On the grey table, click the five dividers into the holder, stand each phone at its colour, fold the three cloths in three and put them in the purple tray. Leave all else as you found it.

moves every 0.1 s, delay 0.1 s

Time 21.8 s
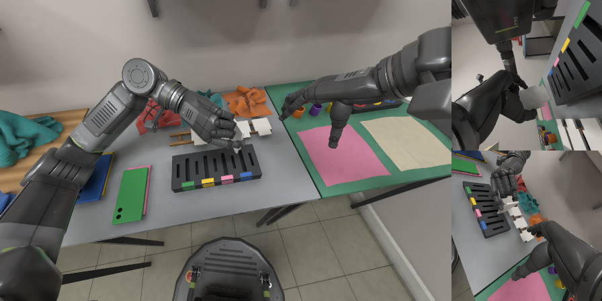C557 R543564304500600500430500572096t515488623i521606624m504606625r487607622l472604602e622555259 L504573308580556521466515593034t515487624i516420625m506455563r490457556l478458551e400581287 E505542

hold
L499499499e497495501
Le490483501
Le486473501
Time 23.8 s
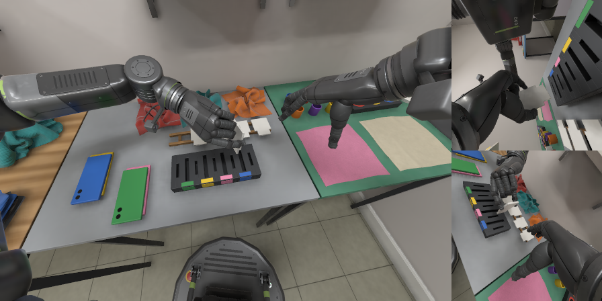C557 R543564304500600500430500572096t515488623i521606624m504606625r487607622l472604602e622555260 L504573308580556521466515593034t516487624i515420625m506455563r490457556l478458551e391539287 E505542

L505500497503503498500
L508501495504504497500e504512505
L510502494506505496500e505516506
L511503494507506495500e507518507
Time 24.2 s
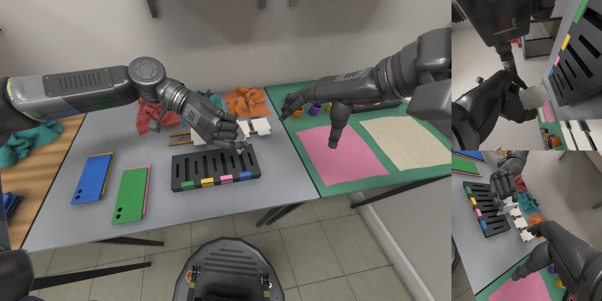C557 R543564304500600500430500572096t515488623i521606624m504606625r487607622l472604602e622555260 L506574307583552520470511595034t516487624i515420625m506455563r490457556l478458551e393543289 E505542

L512503494507507494500e509519508
L512504494507507495500e509521508
L511505494506506495500e508521506
L508507496504504496500e506518504
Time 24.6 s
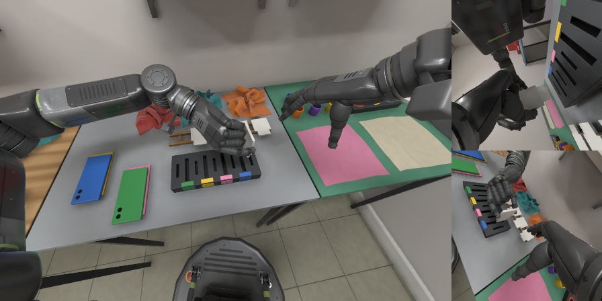C557 R543564304500600500430500572096t515488623i521606624m504606625r487607622l472604602e622555259 L512575304588544516481503598034t516487624i515420625m506455563r490457556l478458551e396551292 E505542

L505508497503502498500e505515502
L502509498502501499500e503513501
L500507499t500477496i503523496e501510500
Le501507500
